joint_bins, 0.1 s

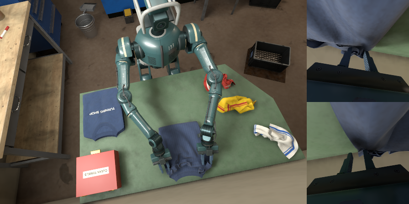R joints 86 11 -100 41 -113 37 -142, 779 -122 835, 74 10 -66, -13 99 0, 30. L joints 88 10 -106 38 76 -34 35, 785 124 841, 75 -11 -66, 13 99 -1, 35. Torso joints 275. Base. Camera 767 -110 1843, -39 0 -92, 19 98 -8

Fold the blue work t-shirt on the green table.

129 127 128 128 129 132 128 91 129 128 129 128 130 125 126 93 128 128 128 128
